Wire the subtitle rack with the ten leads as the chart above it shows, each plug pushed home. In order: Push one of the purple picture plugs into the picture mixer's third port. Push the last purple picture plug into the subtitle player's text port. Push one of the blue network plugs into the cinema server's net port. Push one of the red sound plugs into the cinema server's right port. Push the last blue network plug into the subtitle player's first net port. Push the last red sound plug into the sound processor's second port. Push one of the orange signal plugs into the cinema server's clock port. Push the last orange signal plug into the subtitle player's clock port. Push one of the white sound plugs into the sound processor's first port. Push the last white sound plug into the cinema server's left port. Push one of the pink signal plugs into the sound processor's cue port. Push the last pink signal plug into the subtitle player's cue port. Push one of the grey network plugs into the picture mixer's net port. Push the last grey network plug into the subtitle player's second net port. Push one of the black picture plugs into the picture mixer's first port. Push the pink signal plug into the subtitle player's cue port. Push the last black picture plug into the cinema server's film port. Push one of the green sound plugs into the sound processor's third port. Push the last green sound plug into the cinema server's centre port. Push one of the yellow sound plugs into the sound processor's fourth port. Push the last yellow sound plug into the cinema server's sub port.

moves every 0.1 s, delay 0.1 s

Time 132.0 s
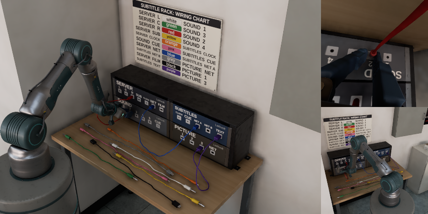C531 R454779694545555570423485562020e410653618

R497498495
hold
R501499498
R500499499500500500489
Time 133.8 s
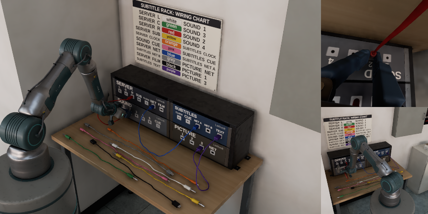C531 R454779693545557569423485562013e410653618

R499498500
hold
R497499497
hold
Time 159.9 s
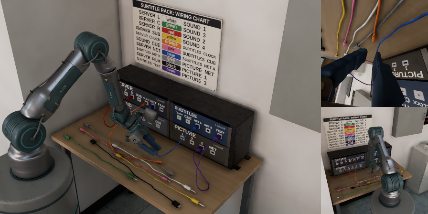C531 R498775601567573486532488594020e432637591

hold
hold
hold
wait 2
R502504499499499496500
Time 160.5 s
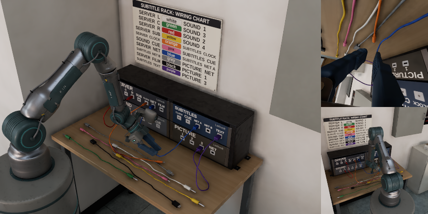C531 R498775601568572486532488594020e432637591

R505511499498497491500
R505517499497495488500
R504517500497495487500
R502515500497495487500
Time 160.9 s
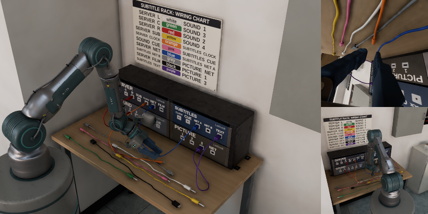C531 R500781601578562488525487596020e436647596

R500514501498495488500
R499512500
R499510499499499497500
R499505499
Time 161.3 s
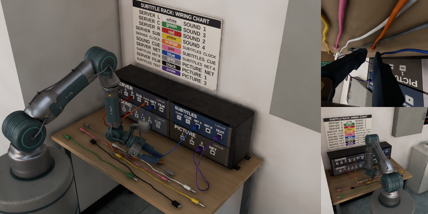C531 R500787601584553491519487597020e438657601

hold
hold
R499498499500500500494
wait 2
R499499500
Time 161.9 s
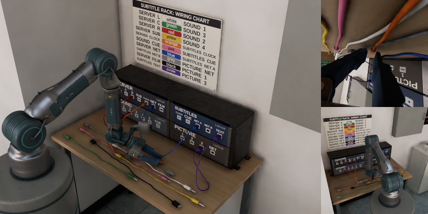C531 R500787601584553490519487597016e438658601

R499499501500499500500
R500499505500495500500
R500499509500491500500
R500501507
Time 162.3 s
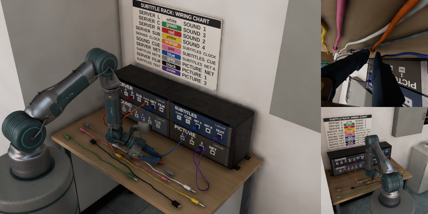C531 R501787603585553494515487598014e439658601

R499504502500497500500
R499505500
R499506500501499500494
hold
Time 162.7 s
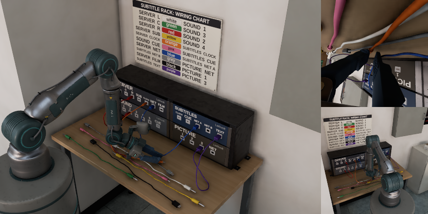C531 R501788603585553497511488599015e440659601

hold
hold
hold
hold
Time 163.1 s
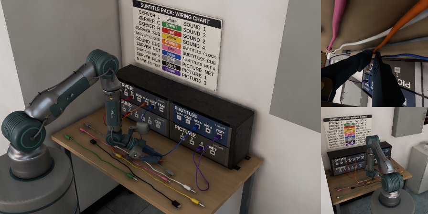C531 R501789604585553498510487599008e440659601

R500495501
R499488501
R499485500
R498488498
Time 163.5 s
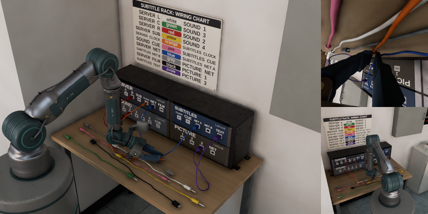C531 R501786604585553498510487599008e439656600

R499492499
hold
hold
hold
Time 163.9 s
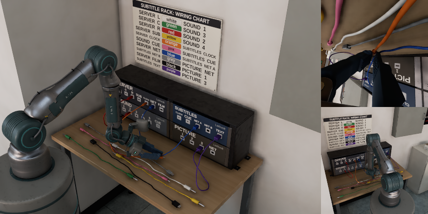C531 R501784604585553498510487599008e439655599

hold
R506504499499500499500
R512508500
R513510500
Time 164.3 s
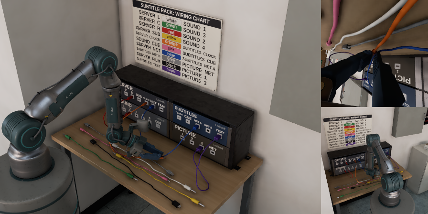C531 R502785604585552498510487599008e439656599

R507508500500500500508
R501505499
R499502499
R499501500
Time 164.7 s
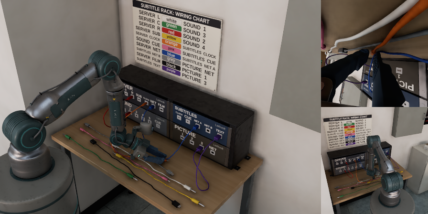C531 R505789604585552498510487599016e442660599

R499503500
hold
hold
R499502499500500501493
hold
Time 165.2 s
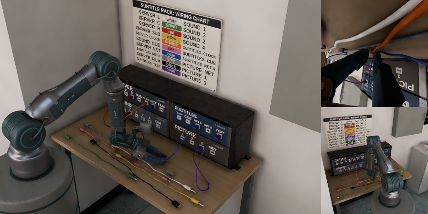C531 R505789604585552498510487599016e442660599

hold
hold
R499502500499500500497
hold
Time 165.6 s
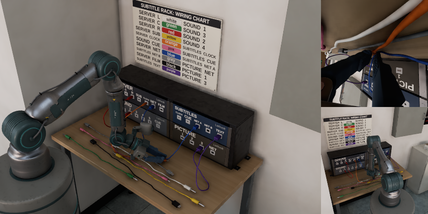C531 R505789604585552498510487599009e442660599

hold
R502494497
R506487493
R515489486
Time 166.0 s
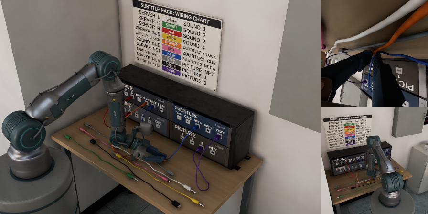C531 R506788604585552498510488599006e442658597

R520496481
R517504484500500500506
R509507491500500500513
R502506497
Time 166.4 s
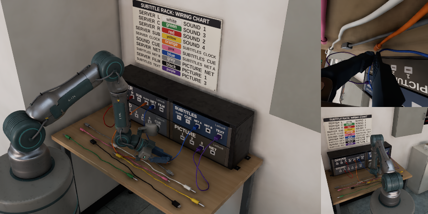C531 R513787598585553498510488599002e447659592

R499503499
R498503499
R498504499
R498505500500500501493
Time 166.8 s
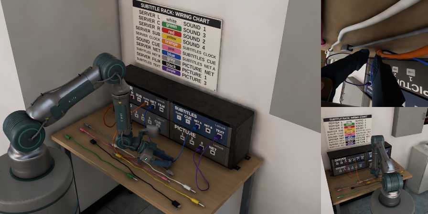C531 R513788597585552498510488599015e448660592

hold
hold
hold
hold
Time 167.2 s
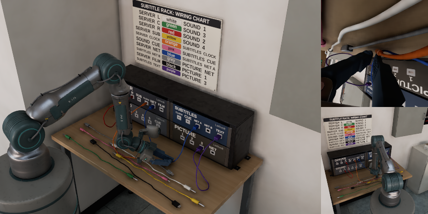C531 R513788597585552498510487599007e448660592

hold
R499502499500500500514
R499498499500501501500
R497492500501505505500
